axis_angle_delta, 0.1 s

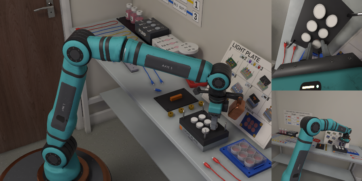R 631 -429 82, 0 0 -100, 63 78 0, 28. Base. Camera -118 -1504 1110, 30 77 -56, 93 -37 -2

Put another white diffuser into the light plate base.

position: -0.1 0.0 -0.9; rotation: -0.44 -0.90 0.03 0.1; gripper: 0.0
base: 0.0 0.0 0.0
